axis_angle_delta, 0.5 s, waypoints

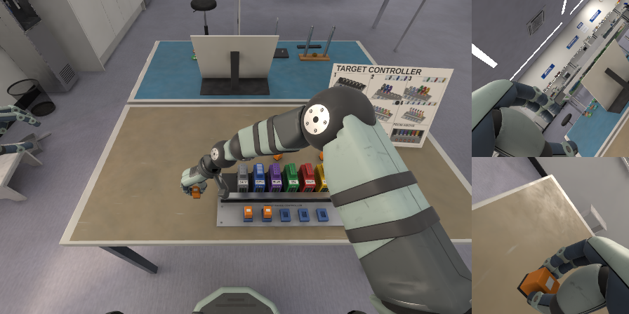R 446 127 899, 2 0 -100, 0 100 0, 17, tips 12 24 104, 19 53 105, 5 54 105, -8 33 51. L 425 419 1182, 61 -22 -76, -71 27 -65, 34, tips 13 -16 104, 20 -63 105, 5 -63 105, -8 -34 55. Base. Head 0 53. Camera 129 3 1494, 61 0 -80, 0 -100 0

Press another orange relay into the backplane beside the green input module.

right position: -1.9 -10.0 4.2; rotation: 1.00 -0.05 -0.02 3.0; gripper: 0.3; thumb: 0.2 1.7 -0.5; index: -0.1 -0.9 -0.3; middle: 0.0 -0.7 -0.3; ring: 0.0 0.1 -0.3
left position: 0.0 -0.1 0.0; gripper: 3.5; thumb: 0.0 0.0 0.0; index: 0.1 0.0 0.0; middle: 0.0 0.0 0.0; ring: 0.0 0.0 0.0
base: 0.0 0.0 0.0
